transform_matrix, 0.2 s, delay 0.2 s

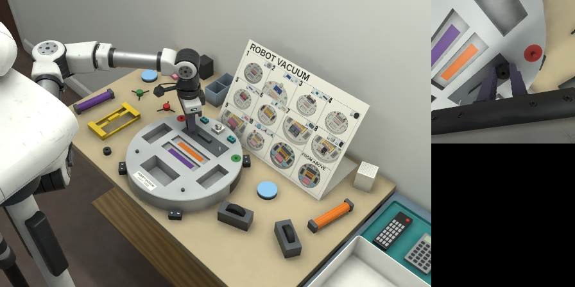R 711 -24 879, 0 0 -100, 59 81 0, 22. Base. Camera -98 -742 1906, 55 42 -72, 61 -79 0
matrix: -0.809 0.588 -0.003 0.711 0.588 0.809 0.000 -0.024 0.003 -0.002 -1.000 0.879; gripper: 0.022
base: 0.000 0.000 0.000

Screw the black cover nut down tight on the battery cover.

matrix: -0.994 0.111 0.001 0.711 0.111 0.994 -0.003 -0.024 -0.001 -0.003 -1.000 0.880; gripper: 0.034
